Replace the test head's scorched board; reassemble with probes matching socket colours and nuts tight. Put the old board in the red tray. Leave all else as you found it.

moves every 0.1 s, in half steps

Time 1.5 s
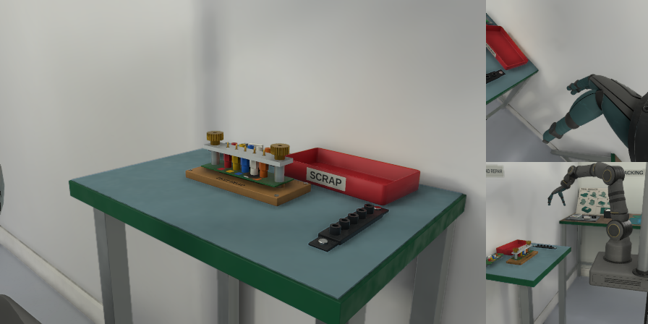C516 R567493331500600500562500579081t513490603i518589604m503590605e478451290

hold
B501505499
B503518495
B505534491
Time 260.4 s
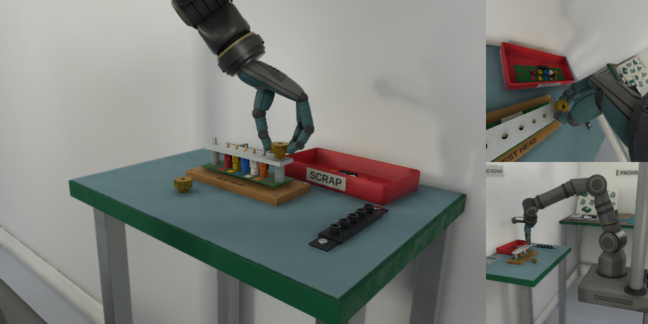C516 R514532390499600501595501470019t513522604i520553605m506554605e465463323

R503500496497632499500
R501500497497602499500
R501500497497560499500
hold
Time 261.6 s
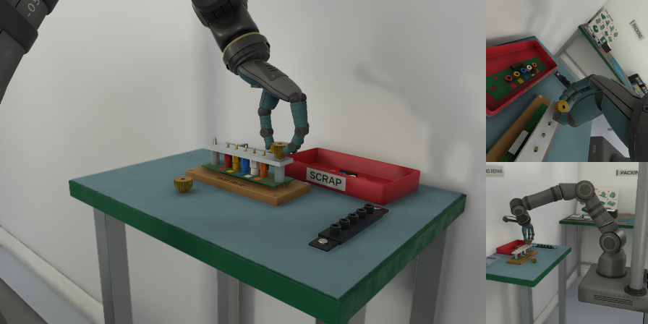C516 R514532390500600501579501438023t513520605i520554606m506555605e472468332

R500498500500370500500t500498500m500502500
R499498498500362500500t500495500i500507500m500506500
R499500498500360500500t500497500i500507500
R499500498500370500500t499498500
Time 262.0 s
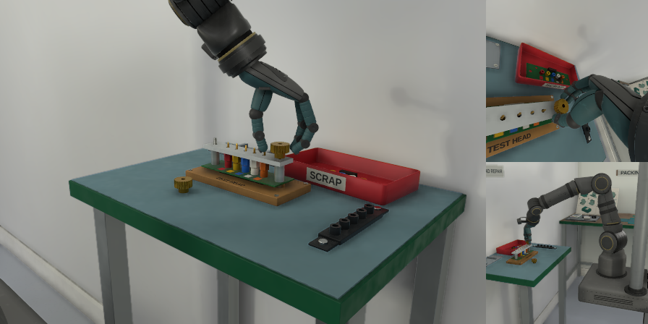C516 R514532390499600500599501513032t513516605i520561605m506561605e459460318

R500500500502384499500
R502498499502396499500
R503498501502404499500
R504496500502408499500
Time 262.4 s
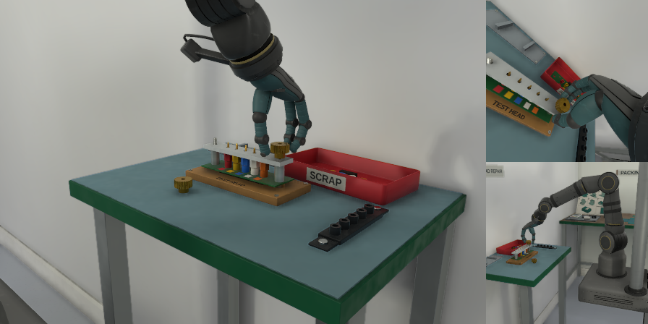C516 R513532390499600499574501568033t513516605i520562605m506562605e451458312

R505498502502410499500
R505498502502402499500
R504498503502392499500
R502498504503378501500e586516502
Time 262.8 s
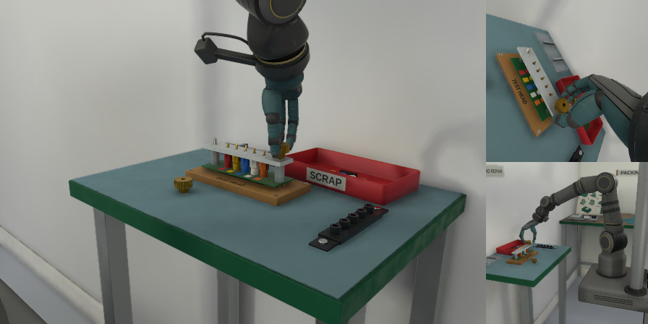C516 R514532390500600499525501597033t513516605i520562605m506562605e456458312

R499498503503368501500
R501498502503360501500
R500498500503356501500
R502500499503360501500
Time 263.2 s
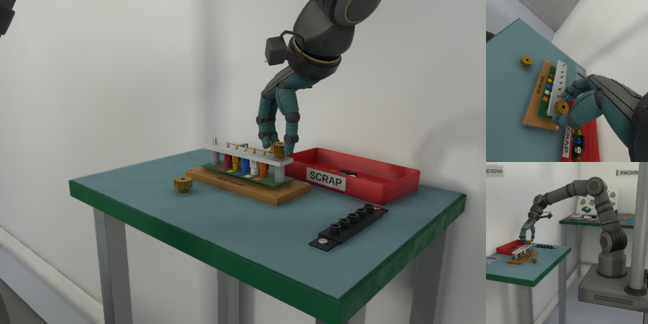C516 R514531390500600500447500585033t513516605i520562605m506562605e475464314

R502500499500370500500
R502500499500398500500
R502500499498440501500
hold
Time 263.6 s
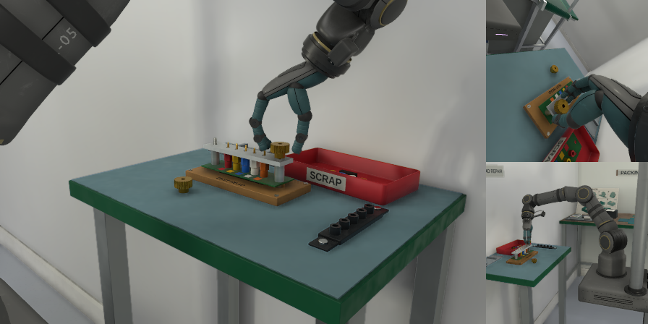C516 R514531390500600500412500547033t513516605i520562605m506562605e489475321

R499500498500494500500
hold
hold
Rt500505500i500497500m500498500
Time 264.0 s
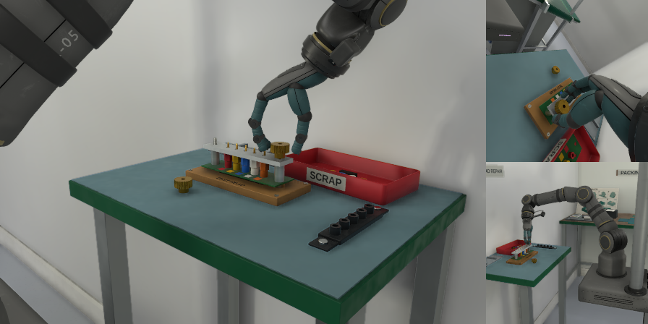C516 R514532390500600500410500544033t513516605i520562605m506562605e489476321

Rt500507500i500494500m500495500
hold
Rt500505500i500494500m500495500
Rt500502500i500494500m500495500
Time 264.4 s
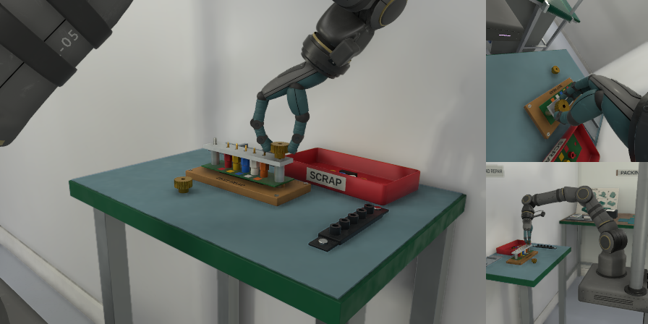C516 R514532390500600500410500544022t513522605i521555606m506557605e489476321

Rt500499500i500494500m499500500
Rt500505498i499498499m500499499
Rt501511497i499497498m500497498
R502500499500506500500
R500498500500536500500t501508498i499496499
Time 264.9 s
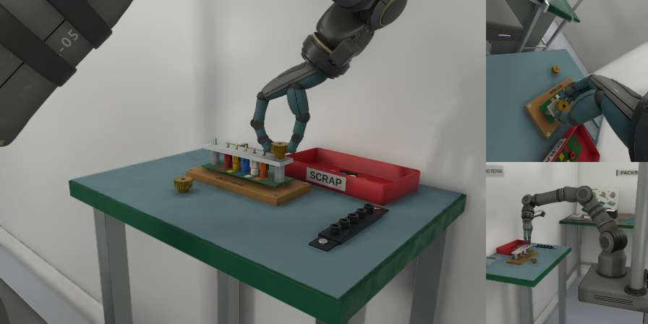C516 R514532390500600500411500545020t513523604i521555605m506556605e489475321

R500498500500574500500t501509498i499495499m500496499
R500498500500606500500
R500500500500620500500
R502500499500626500500t501510498
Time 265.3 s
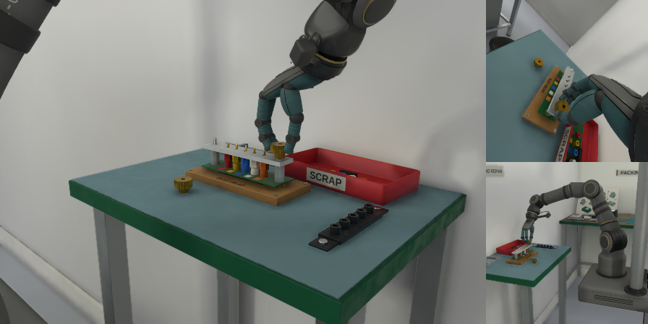C516 R514532390500600500444500583020t512523604i520554605m506556605e479467315

R502500499500628500500t501511497
R502500499500628500500t502513497i499494499m499495499
R502500499500626500500i499494498m499495498
R502500499502616499500
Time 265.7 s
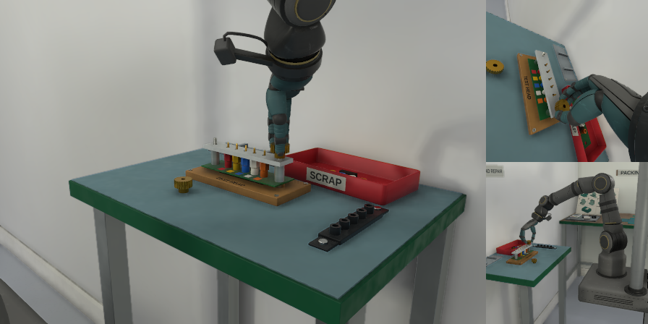C516 R514532390500600499515501599019t512524604i521554606m505556605e460459312

R502500499502604499500i498493498m500494498
R502500499500594500500
R502500499500590500500
R503500501500590500500
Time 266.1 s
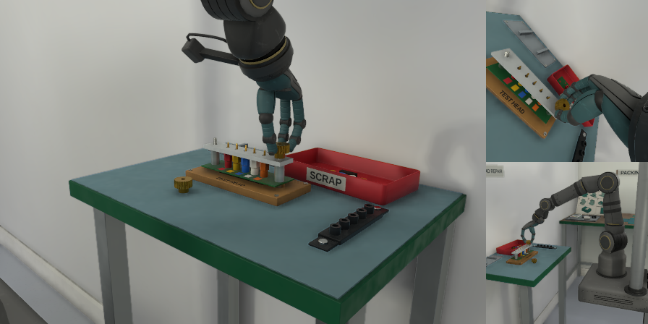C516 R514532390499600499567501574019t513525604i520556606m505556605e451458312

R503500501500594500500
R504500500500606500500
R504500500499618498500
R504498500498626496500
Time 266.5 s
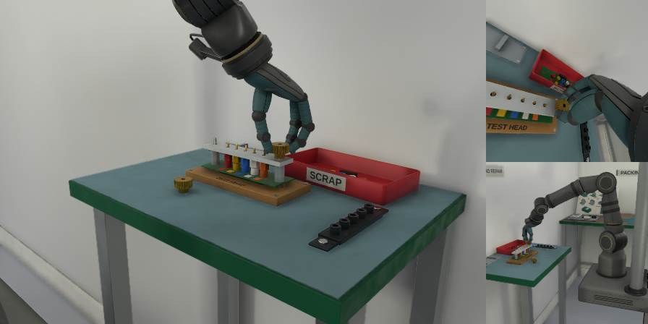C516 R514532390498600500597502525019t513525604i520555606m505556605e455459315

R504498498498630496500
R504498498499630498500e585544576
R504500498499628498500
R504500498499624498500
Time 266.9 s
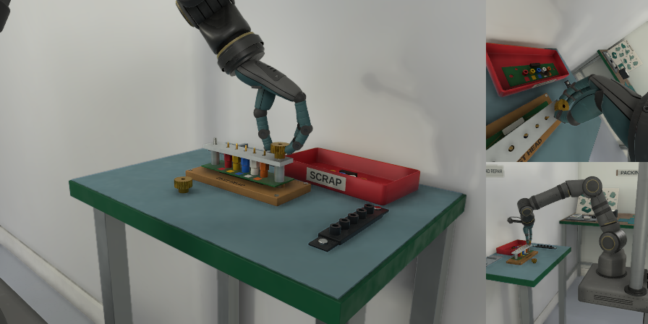C516 R514532390499600501588501452019t513523605i520554606m505555605e469465327

R501500497499606498500
R501500497497570499500
hold
hold
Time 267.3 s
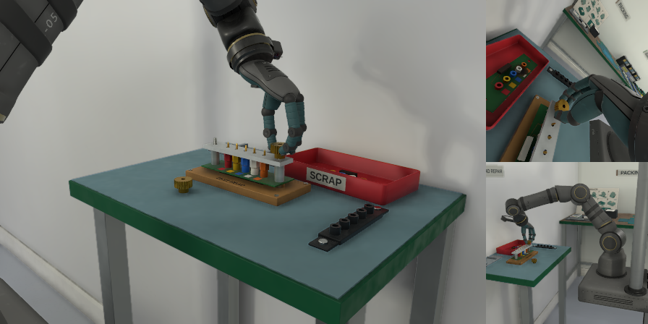C516 R514532390500600500556500417019t513523605i520554605m505555605e475472336

hold
hold
R501498497500494500500t501508498i499496499m500497499
R501498497501482502500t500501500i500499500m500499500
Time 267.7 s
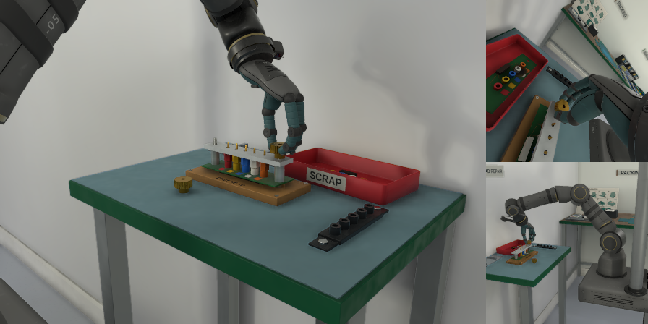C516 R514532390500600500556499417019t513523605i520554606m505555605e475472336

R501498497501450502500t500499500i500501500m500501500
R501498497503416501500t500499500i500502500m500502500
R499498498502386499500t500499500i500502500m500503500
R499498498500370500500t499498500i500503500m500503500
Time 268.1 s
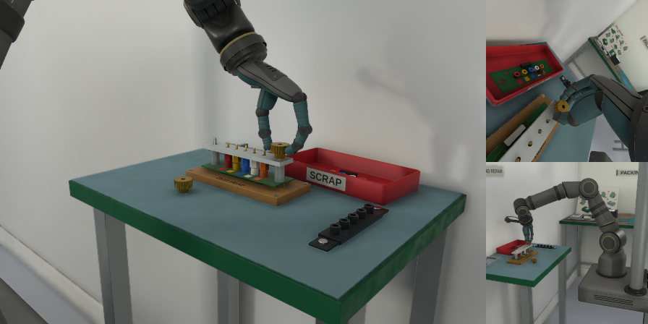C516 R514532390500600501589501453024t513520605i520556606m505558605e469466328

R499498498500360500500t499495499i500506500m500505500
R499500498500360500500
R499500498500372500500t500497499
R500500500502386499500
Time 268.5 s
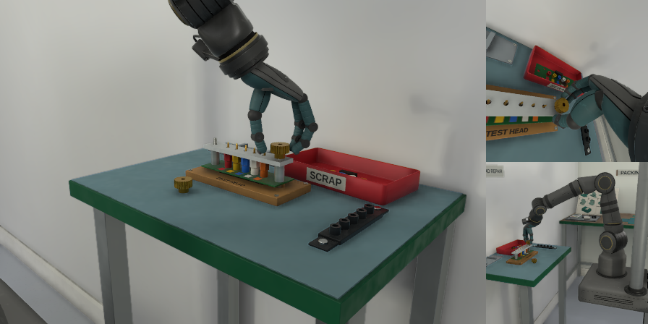C516 R513532390499600499595501530034t512516604i520562606m505562605e456459315

R503498501502396499500
R505498502502404499500t500501500
R505496502502408499500
R504498500502408499500
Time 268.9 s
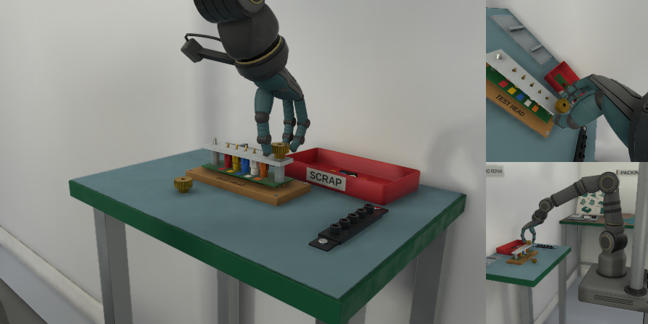C516 R514532390499600499565501576033t513517604i520562606m505562605e451458312

R503498501502400499500
R502498504502390499500
R502498504503380501500e588518501
R502498504503368501500
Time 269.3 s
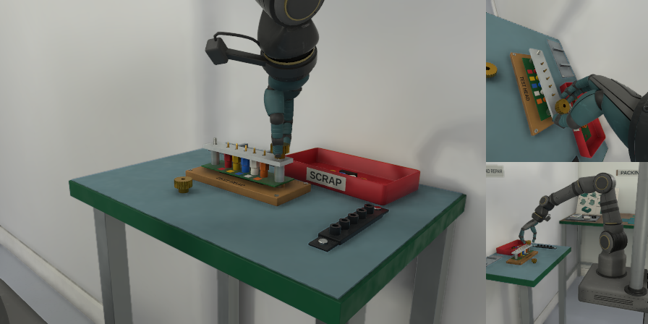C516 R514532390500600499507501600033t513517604i520562606m505562605e459459313

R503496501503360501500
R500496500503356501500
R502500499503362501500
R502502499501370502500
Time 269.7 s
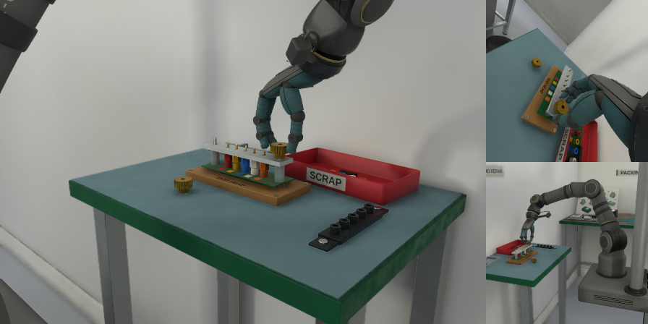C516 R514531390500600500432500573033t513517604i520562606m505562605e480468315

R502502499500398500500
R502500499500438500500
hold
hold
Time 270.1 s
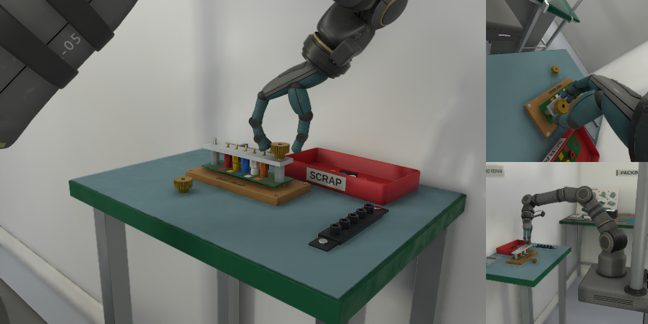C516 R514531390500600501410500544033t513517604i520562606m505562605e490476321

R499500498
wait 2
Rt500502500i500496499m500498500
Rt500504500i500494499m500496500
Ri500494500m500496501
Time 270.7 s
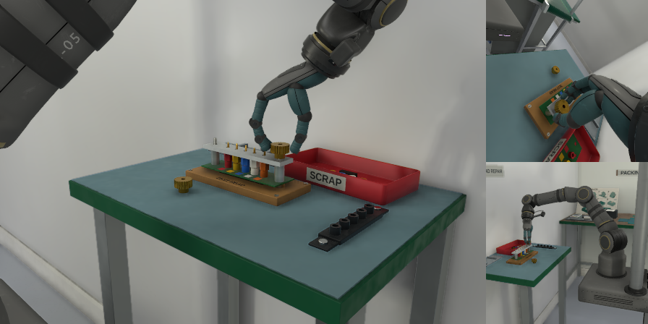C516 R514532390500600500410500544027t513519604i520558605m505559605e490476321

Rt500503500m500496500
Rt500503500i500496500m500495500
Ri500495500m500494500
Rt500503501i500499500m500499500
Rt500502500i499498499m500499499
Rt501507499i499496499m500496498
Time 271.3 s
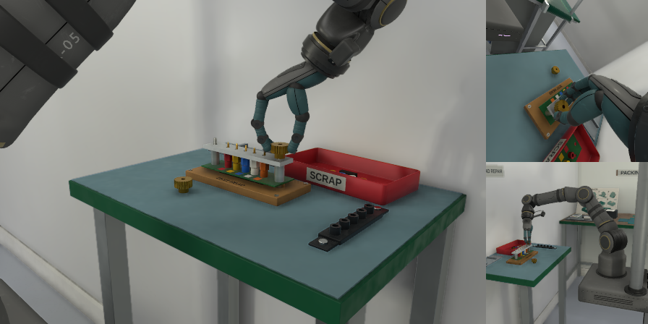C516 R514532390500600500410500544021t513522605i520555605m505556605e490476321

Rt501512496i499493498m500493497
R502500499500506500500
R500500500500538500500t501513496i499491497m500492497
R500498500500574500500i499492498
R500498500500606500500
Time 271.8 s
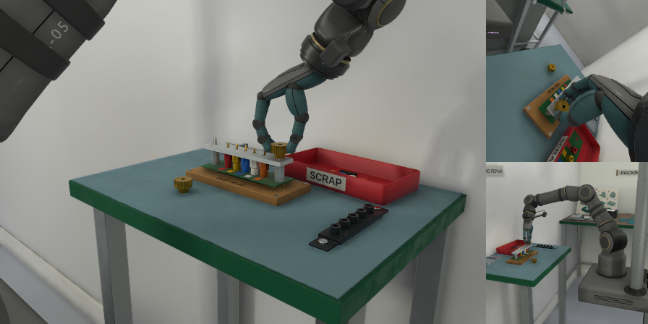C516 R514532390500600500419500559019t513523604i521553605m506555605e487473318

R502498499500620500500
R502500499500626500500
R502500499500628500500
R502500499500628500500
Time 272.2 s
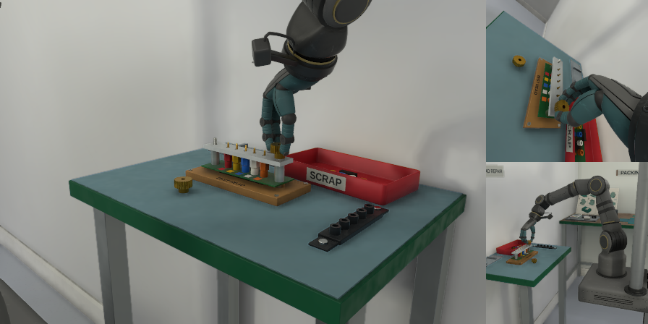C516 R514532390500600500478500598019t512523604i521553605m506555605e469462313

R504500498500626500500
R504500498500614500500
R501500497500604500500
R501500497500594500500
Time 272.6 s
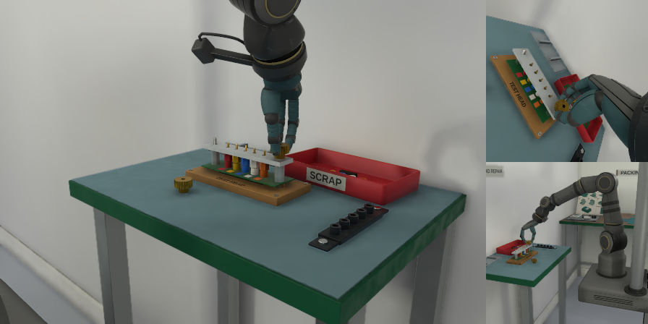C516 R514532390499600500545501589019t512523604i521554606m506555605e454458312

R501500497499590498500
R502500499499588498500
R500500500499592498500
R502500499499604498500
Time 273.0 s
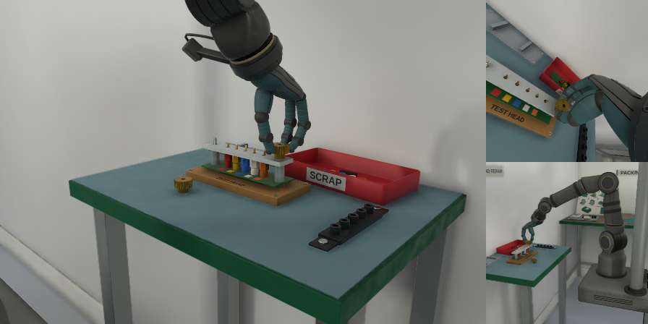C516 R514532390499600500584501554018t513524604i521554606m506555605e451458313

R502500499499618498500
R504498498498626496500t502511497i498491497
R504498498498628496500
R504498498496628497500
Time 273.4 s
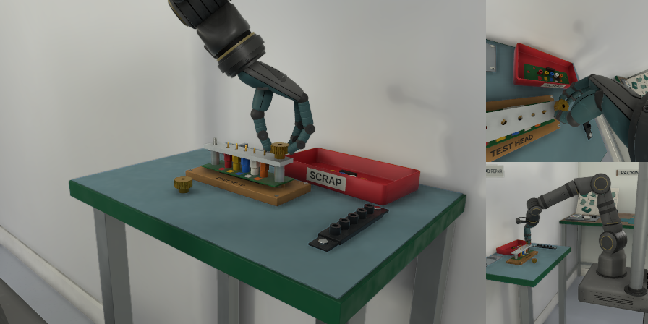C516 R514532390499600501599501488019t513523604i521554605m506555605e462461320

R502500499497628499500e580556585
R502500499497624499500
R499500498497606499500
R499500498497568499500
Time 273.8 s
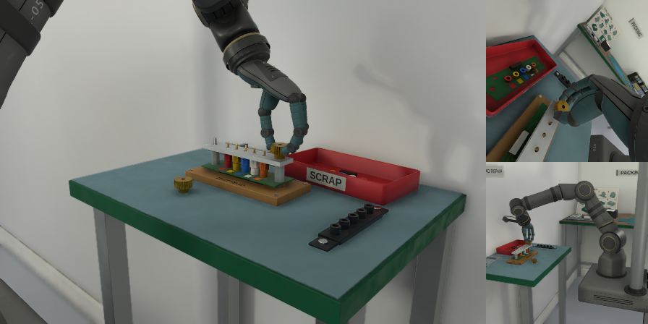C516 R514532390500600500567500426019t513522604i521553605m506554605e474470333

hold
R499498498500510500500
Rt502514496m499494498
hold
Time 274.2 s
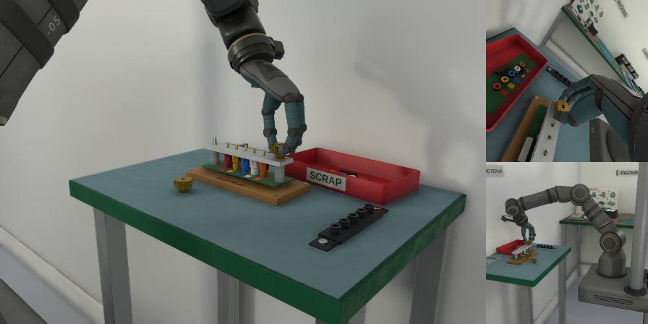C516 R514532390500600500555500417019t513522604i521553605m505554605e475472336

R500500500500498500500t501512497i498494498m500495498
R500498500500494500500t500505499i499497499m500498499
R500498500500486500500t500499500i501500500m501500500
R500496500500458500500i500501500m500501500
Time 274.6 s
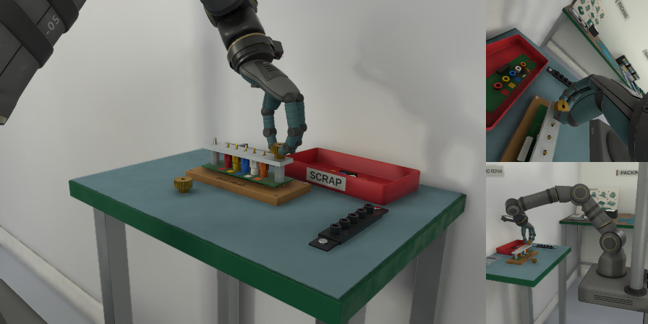C516 R514532390500600500557500418020t514522604i521554605m505555605e475472336

R500498500500424500500t500498500i500501500m500502500
R502498499500392500500t500498500i500502500m500502500
R501498497501372502500t500495500i500505500m500505500
R501498497500362500500t499495500i500507500m500505500
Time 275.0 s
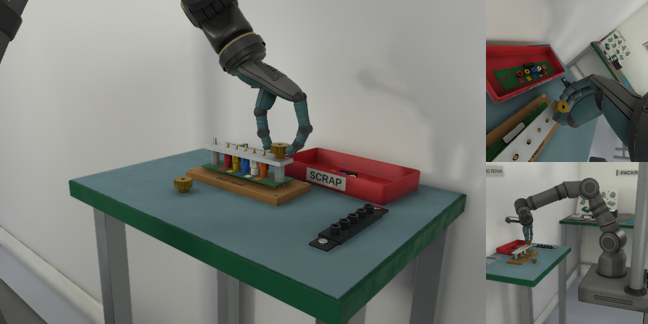C516 R514532390500600500591500459026t514519604i521557605m505558605e468464326

R499500498500360500500t499497500i499505500
R497502499500368500500
R500500500500382500500m500501500
R502498499503394501500
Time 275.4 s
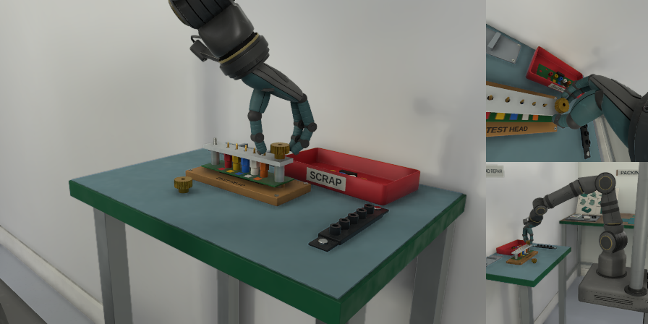C516 R513532390499600499594501534034t513516604i520562605m505562605e454458314

R504496500503402501500
R505496502502408499500
R505496502502410499500
R504498503502404499500
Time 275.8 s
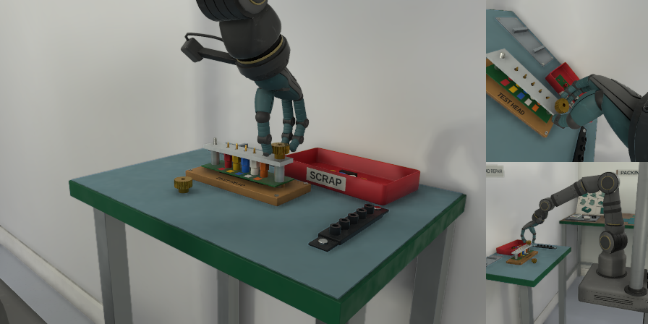C516 R514532390499600499562501578034t513516604i520562605m505562605e452458312

R504498503502392499500
R502498504503380501500e582514499
R501498502503370501500
R501498502503362501500
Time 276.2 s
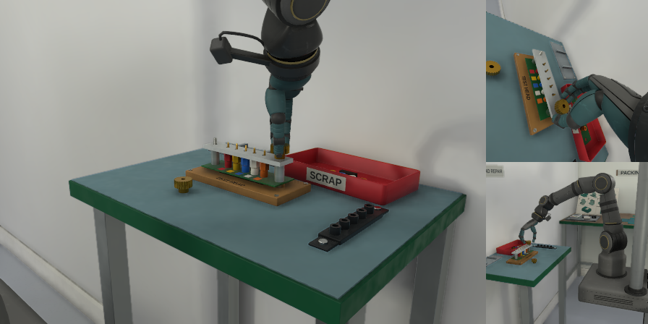C516 R514532390500600499501501600034t513516604i520562605m505562605e463460312

R500498500503358501500
R502500499503360501500
R502500499501368502500
R502502499500390500500
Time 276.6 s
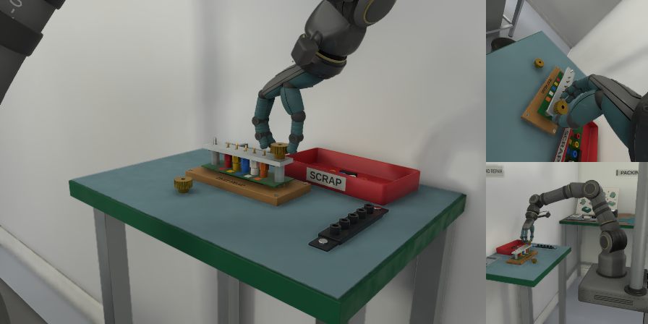C516 R514531390500600500428500569034t513516604i520562605m505562605e484470316

R502502499500430500500
hold
hold
hold
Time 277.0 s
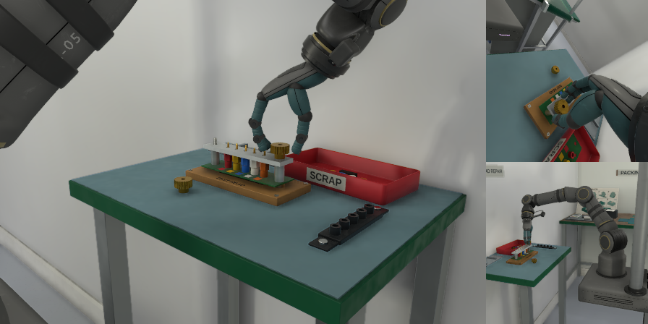C516 R514532390500600500410500544034t513516604i520562605m505562605e490476321

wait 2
Rt500502500i500498500m500498500
Rt500505500i500495500m500495500
Ri500495500m500495500
Rt500504500i500494500m500495500
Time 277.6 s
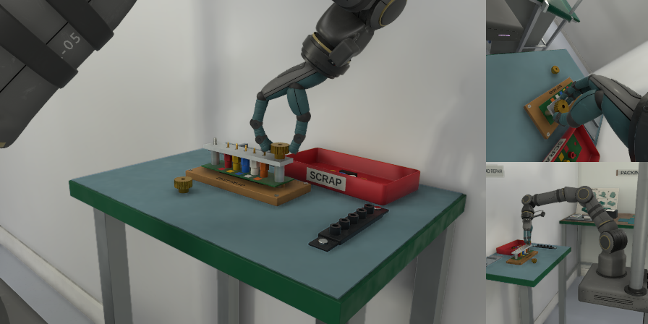C516 R514532390500600500410500545026t513520604i520558605m505558605e490476321

Rt500504500i500494500m500495500
Ri500494500m500495500
Rt500501500i500498500m500499500
Rt500506499i499497499m500497499
Rt501511497i499495498m500495497
Rt501513496i499493497m500494497
R502498499500502500500
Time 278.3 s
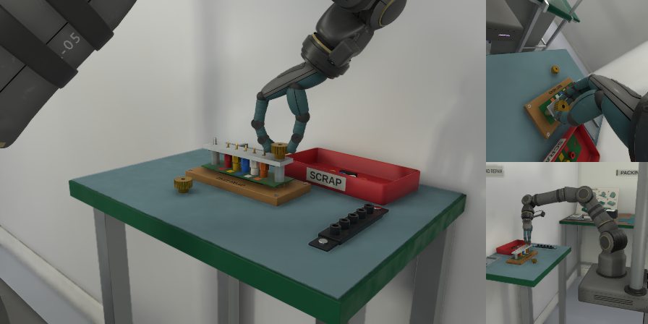C516 R514532390500600500411500545019t513523604i520554605m506555605e490476321

R500498500500530500500t501513497i499492498m499492498
R500498500500566500500
R500498500500600500500
R500498500500618500500
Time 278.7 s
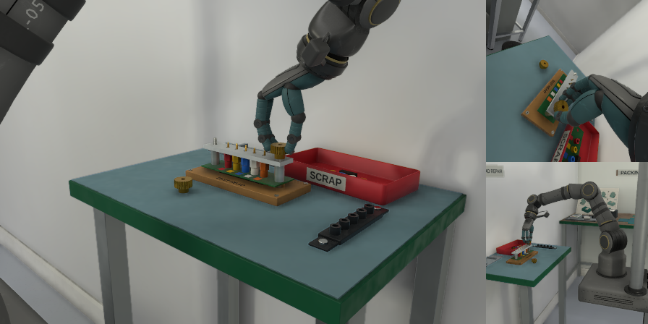C516 R514532390500600500434500575019t513522604i520553605m505553606e484470316

R502500499500626500500
R501500497500628500500
R501500497500628500500
R503500496500626500500
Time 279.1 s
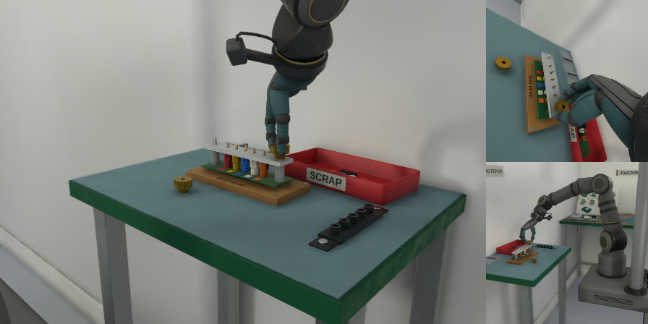C516 R514532390500600500502500600018t512523604i521553605m505554606e465460312

R501500497500618500500
R501500497500606500500
R501500497500596500500
R499500498499590498500
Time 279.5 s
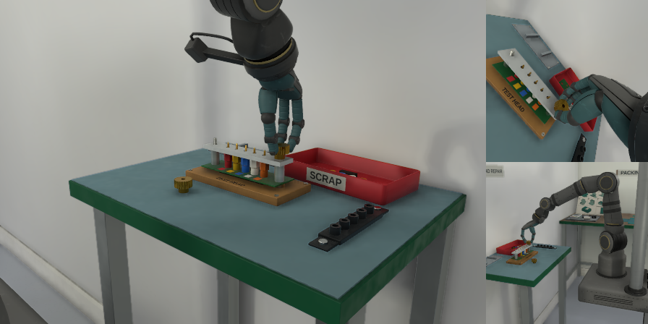C516 R514532390499600500555501583018t513524604i521554606m505555606e453458312

R500502500499588498500
R500502500499590498500
R500500500499600498500i498490497m500491496
R502500499499614498500
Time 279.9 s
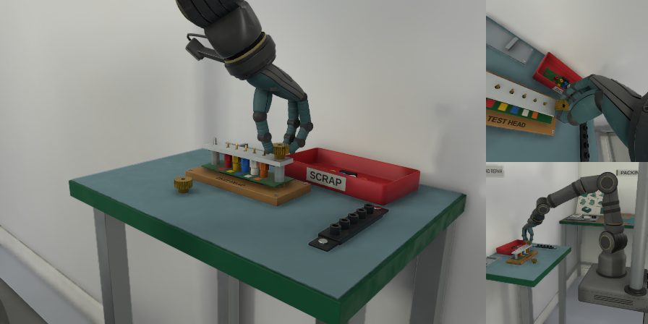C516 R514532390498600500593501537018t513524604i521555606m505555606e452458313

R502500499499624498500
R502498499498628496500
R502498499496628497500e589544576
R502500499496628497500
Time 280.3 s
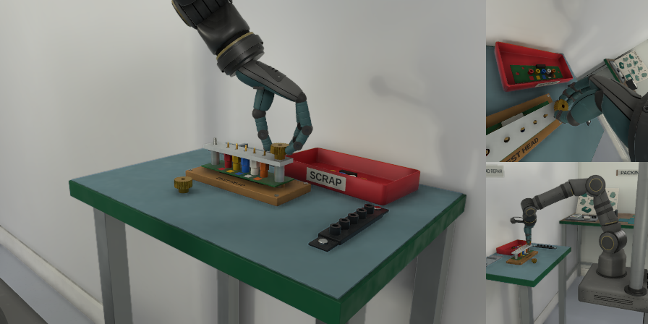C516 R514532390499600501594501465018t513523604i521554606m505554605e465462322

R502500499497624499500
R500500500497612499500t502513496m500493497
R499500498497576499500
hold
